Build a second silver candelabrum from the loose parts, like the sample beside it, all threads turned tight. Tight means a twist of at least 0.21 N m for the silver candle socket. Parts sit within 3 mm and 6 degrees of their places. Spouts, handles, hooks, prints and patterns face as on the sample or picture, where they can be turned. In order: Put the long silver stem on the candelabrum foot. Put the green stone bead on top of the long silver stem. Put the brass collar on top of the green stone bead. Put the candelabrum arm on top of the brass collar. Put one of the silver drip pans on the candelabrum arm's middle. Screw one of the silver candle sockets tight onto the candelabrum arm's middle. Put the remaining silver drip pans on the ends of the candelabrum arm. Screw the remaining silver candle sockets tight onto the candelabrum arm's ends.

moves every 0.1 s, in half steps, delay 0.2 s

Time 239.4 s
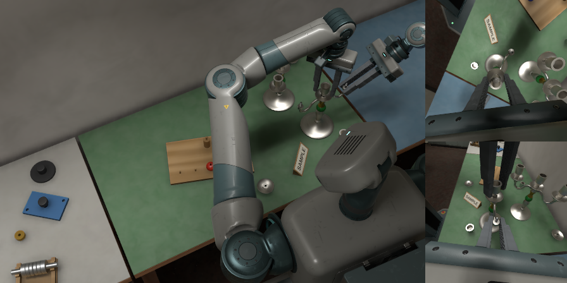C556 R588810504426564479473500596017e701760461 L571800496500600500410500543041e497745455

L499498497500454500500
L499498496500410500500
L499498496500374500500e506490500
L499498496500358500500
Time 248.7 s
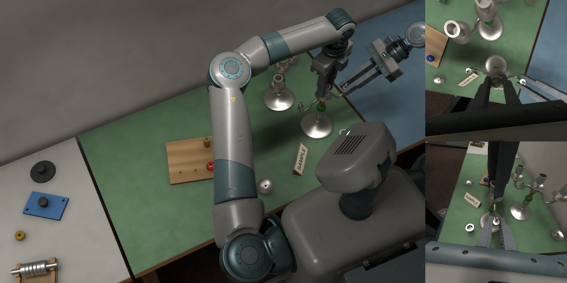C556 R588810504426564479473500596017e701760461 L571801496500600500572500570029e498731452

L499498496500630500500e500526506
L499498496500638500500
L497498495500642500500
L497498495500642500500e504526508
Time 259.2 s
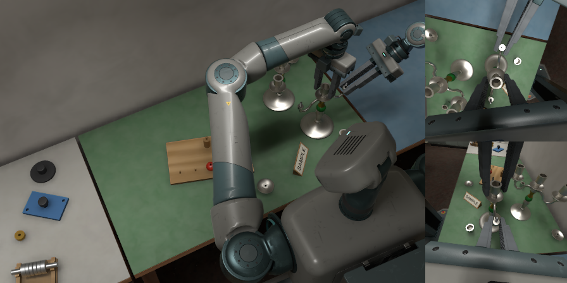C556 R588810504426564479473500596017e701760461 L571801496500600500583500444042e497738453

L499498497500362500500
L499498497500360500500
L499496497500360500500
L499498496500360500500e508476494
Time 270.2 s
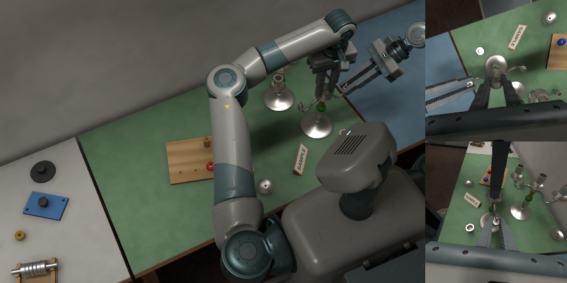C556 R588810504426564480474500596017e701760461 L572801496500600500401500486029e498745455

L497498497500612500500
L497498497500582500500
L497498497500548500500
hold
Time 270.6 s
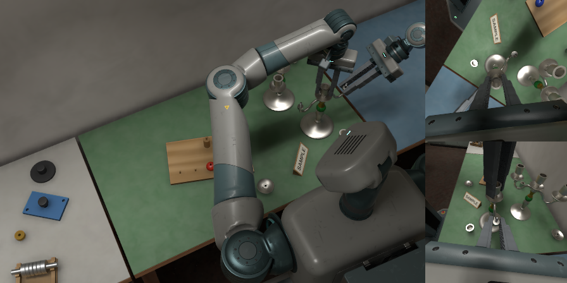C556 R588810504426564480474500596017e701760461 L572801496500600500409500542029e498747455

hold
hold
hold
R499498497500498500517 L499498497500504500516
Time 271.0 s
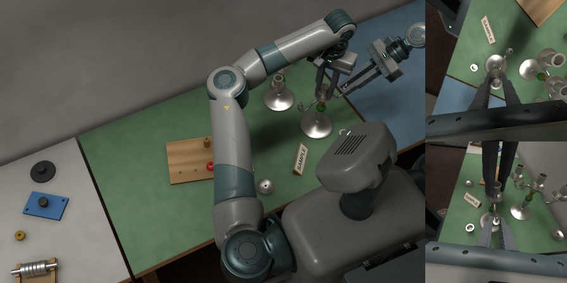C556 R588810504426564480474500596017e701760461 L572801496500600500413500550029e498747455

hold
hold
hold
R505492497 L499488496e504492499
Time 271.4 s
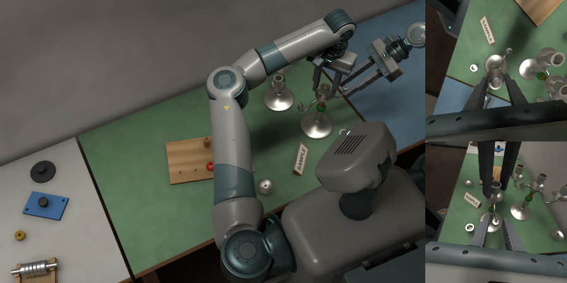C556 R588810504426564479473500596034e701760461 L571801496499600500414500551045e498747455

R516482501 L499476496e505482497
R532468513503498497500 L494454492501496498500e498458493
R545456528503492492500 L487430481501490498500e488430485
R540458543504482489500 L471432461500480500500
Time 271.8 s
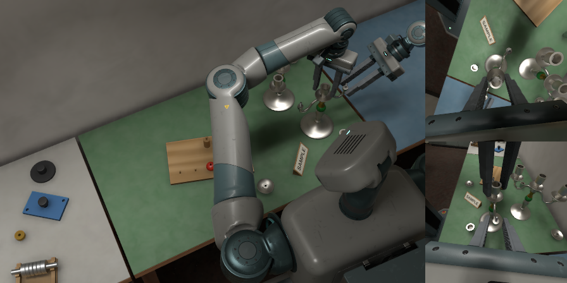C556 R590808505426564479473500596034e701760460 L571798496500600500414500551045e498745455

R520476553506470483500e442476565 L451464437500470500500
R493500559510464478500 L434506419500462500500
R471518562513460475500 L423540409498458499500
R460530563515458475534 L422556404498456499523
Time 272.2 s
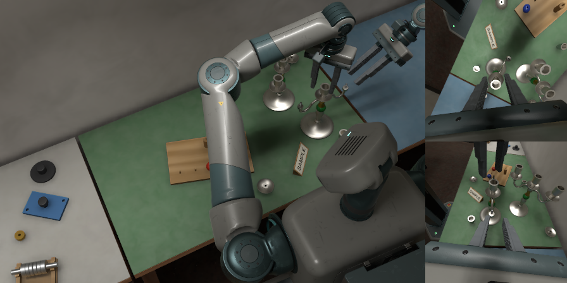C556 R595803513434570472461500592034e695757467 L565791488500600501408499538045e489736452

R456534561515458475500 L424564401498454499500e402526478
R456536561516458476500 L426566399498454499500e405528475
R454534561518458479500 L426568399498454499500
R454534563520460479500 L424568399498454499500
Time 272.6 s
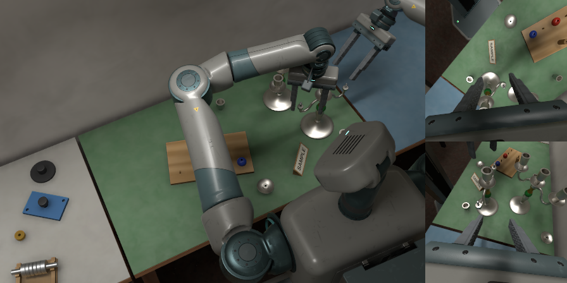C556 R589809523452580464440500580068e677754483 L553801473500600501401500514068e472740449

R453536564522460480500 L424568401498454499500
R453536564523460480500e372490556 L423568402498456499500
R453534564523458482500e373490546 L423566402497456501500
R454532567525458483500 L425568403497456501500
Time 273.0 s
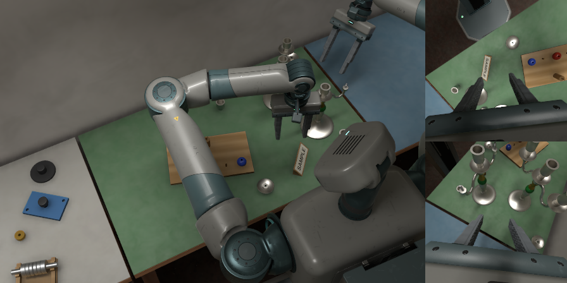C556 R582815534470588464423500564068e658753493 L541812458500600501401501489068e457746443

R454532569526458485500 L429570404497454501500
R454534569526458485500 L439576418498456499500
R451534570527460488500 L452586435500456500500
R451532570528460491500 L468584458500462500500
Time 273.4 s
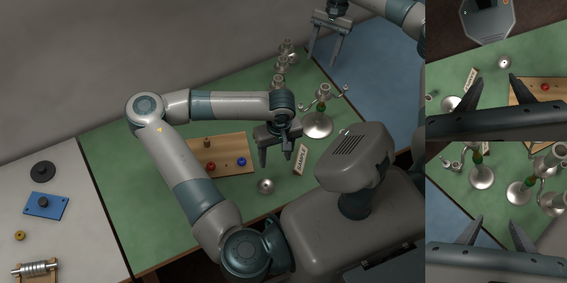C556 R574820545485594470410500545068e639752499 L529824444500600500407500464068e445752437

R451532570528460492500 L483572475500470500500
R451532572528458492500 L494548487500482500500
R449534571529458495500 L498526493
R449534569529458495500
